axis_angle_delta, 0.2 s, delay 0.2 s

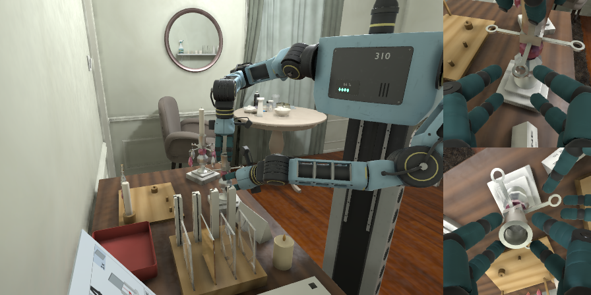R 312 -349 980, 0 0 -100, 76 65 1, 30, tips 19 -23 131, 19 23 131, -19 23 131, -19 -23 131. L 342 -279 916, -17 -85 -50, -98 20 0, 32, tips 19 24 131, 19 -24 131, -19 -24 131, -19 24 131. Base. Camera 926 262 1306, -66 -68 -32, -71 70 0

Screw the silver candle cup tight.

right position: 0.0 0.0 0.0; rotation: 0.00 0.00 1.00 63.3; gripper: 3.1; thumb: 0.0 0.0 0.0; index: 0.0 0.0 0.0; middle: 0.0 0.0 0.0; ring: 0.0 0.0 0.0
left position: -0.1 -0.3 -0.2; gripper: 2.7; thumb: 0.0 -0.5 0.0; index: 0.0 0.5 0.0; middle: 0.0 0.5 0.0; ring: 0.0 -0.5 0.0
